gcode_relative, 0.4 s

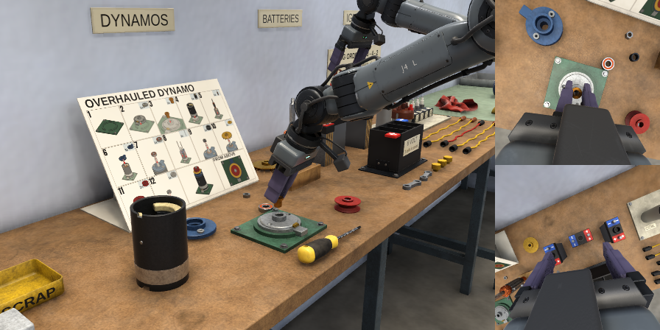R 467 -321 282, 42 -7 -91, -17 -99 0, 94. L 266 240 84, 42 6 -91, 13 -99 -1, 21. Base. Camera -309 937 427, 65 -70 -30, -73 -68 -1

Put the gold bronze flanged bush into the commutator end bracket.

T2 G91 G1 X-1.0 Y-1.9 Z-5.0 A0.0 B0.0 C0.0 S1.4
